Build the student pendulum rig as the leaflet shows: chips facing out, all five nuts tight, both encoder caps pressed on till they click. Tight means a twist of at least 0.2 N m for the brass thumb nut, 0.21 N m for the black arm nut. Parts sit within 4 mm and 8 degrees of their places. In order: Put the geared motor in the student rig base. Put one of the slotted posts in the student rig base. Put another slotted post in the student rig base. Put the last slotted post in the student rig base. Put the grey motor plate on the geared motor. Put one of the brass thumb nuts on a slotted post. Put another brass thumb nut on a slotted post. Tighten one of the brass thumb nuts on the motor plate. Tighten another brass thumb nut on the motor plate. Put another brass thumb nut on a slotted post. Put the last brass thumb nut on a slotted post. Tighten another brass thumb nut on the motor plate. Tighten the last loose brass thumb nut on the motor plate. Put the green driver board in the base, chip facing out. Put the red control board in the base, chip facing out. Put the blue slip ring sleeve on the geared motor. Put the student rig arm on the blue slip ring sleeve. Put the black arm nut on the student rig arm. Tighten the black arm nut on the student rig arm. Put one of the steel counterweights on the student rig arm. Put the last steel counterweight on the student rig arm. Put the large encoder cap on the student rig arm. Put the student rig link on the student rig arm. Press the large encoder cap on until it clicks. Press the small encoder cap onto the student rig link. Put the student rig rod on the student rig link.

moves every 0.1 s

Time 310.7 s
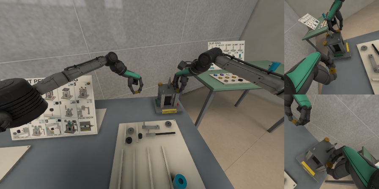C535 R550571364500600501469499595017t516531624i523562625m506562625r490540564l479539558e600540269 L490577365508599485412500453016t515471625i523441625m506438625r490457556l478458551e421534292 E506521

Rt503534484r500500497l501501497 Lt499488496
Rt501526490i498486495m500486494r500500497
R501498499r500500497l500500498
Rm500487494r500500497l500500498
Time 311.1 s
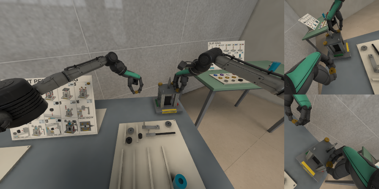C535 R551571363500600501469499595016t516531624i524562625m506563625r490540561l479540555e600540268 L490577365508599485412500453016t514471624i523441625m506438625r490457556l478458551e421534292 E506521

Rt501528489i498485495m500485494l500500498
Rt502532486i497483494m499484492r500501497l500501498
Rt501528488i497485494m499485493l500501498
R500499500500504500500t502533485i497482493m499482491
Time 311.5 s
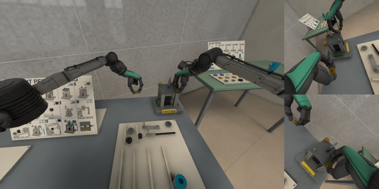C535 R550571363500600501469499595016t516531624i524563625m505563625r490541557l479541552e601539268 L490577365508599485412500453016t514471624i523441625m506438625r490457556l478458551e421534292 E506521

R500499500500510499500t503536482i497480492m500481490r500501499l500501499
R500498499500513499500t502534484i497482493m500482491l500501499
R499498499500515500500t501526490i497487496m500486494r499501499
R499499499500516500500r499501499
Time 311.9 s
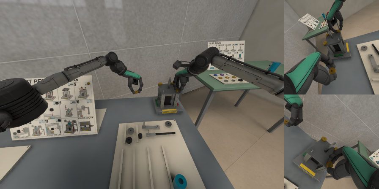C535 R550571363500600501486499599016t514531624i525561625m506563625r490542556l478542551e600539269 L490577365508598485412500453016t514471624i523441625m506438625r490457556l478458551e421534292 E506521

R500499499500517500500t504528489i497487495m499484493r499502499
R500499499500518499500t506528489m499483492e494493505
R501499500500518499500r500501500
R501499500500514500500t509530487i496486494m500482491
